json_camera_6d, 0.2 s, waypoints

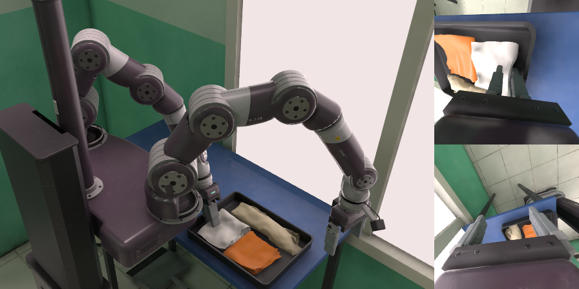R 325 247 1171, -2 82 57, -80 33 -50, 93. L -14 239 1414, 25 93 27, -58 -8 81, 20. Base. Camera 1041, 1 -82 -58
{"right": {"position": [0.325, 0.247, 1.171], "rotation": [0.601, 0.464, -0.651, -0.799, 0.332, -0.501], "gripper": 0.093}, "left": {"position": [-0.014, 0.239, 1.414], "rotation": [-0.774, 0.355, -0.525, -0.584, -0.078, 0.808], "gripper": 0.020}, "base": [0.000, 0.000, 0.000]}

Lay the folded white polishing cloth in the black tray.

{"right": {"position": [0.325, 0.247, 1.171], "rotation": [0.601, 0.462, -0.652, -0.799, 0.333, -0.501], "gripper": 0.093}, "left": {"position": [-0.015, 0.233, 1.410], "rotation": [-0.774, 0.355, -0.525, -0.583, -0.076, 0.809], "gripper": 0.023}, "base": [0.000, 0.000, 0.000]}
